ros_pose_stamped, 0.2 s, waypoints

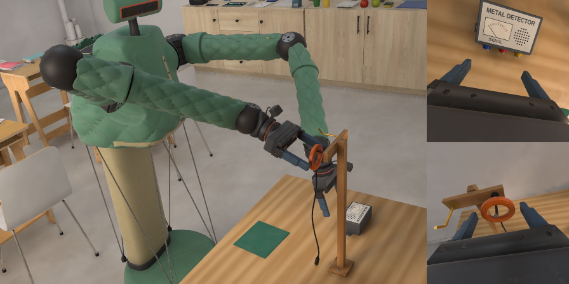R 899 -447 401, 92 -15 -37, -16 -99 0, 92. L 884 -171 55, 25 -4 -97, -16 -99 0, 110. Camera 1198 -1467 1009, -45 77 -46, 89 44 -12
right_pose: {position: {x: 0.8990, y: -0.4469, z: 0.4010}, orientation: {x: 0.826, y: -0.067, z: 0.558, w: 0.045}}
right_gripper: {position: 0.0920}
left_pose: {position: {x: 0.8840, y: -0.1710, z: 0.0551}, orientation: {x: 0.988, y: -0.081, z: 0.129, w: 0.011}}
left_gripper: {position: 0.1100}

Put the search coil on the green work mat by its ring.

right_pose: {position: {x: 0.8992, y: -0.4473, z: 0.4009}, orientation: {x: 0.826, y: -0.067, z: 0.558, w: 0.045}}
right_gripper: {position: 0.0520}
left_pose: {position: {x: 0.8836, y: -0.1703, z: 0.0553}, orientation: {x: 0.988, y: -0.081, z: 0.129, w: 0.011}}
left_gripper: {position: 0.0700}
